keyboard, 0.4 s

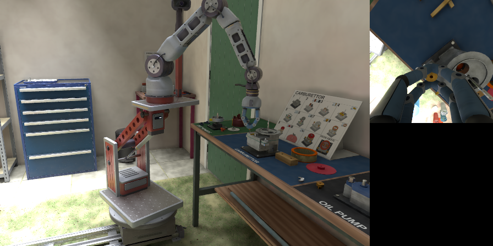R 331 351 1337, 0 100 -1, 95 0 -31, 0, tips 19 -3 145, 18 3 146, -18 3 146, -18 -3 146. Base. Camera 473, 0 25 97, 100 -1 0

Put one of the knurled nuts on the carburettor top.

> f1 w2 q1
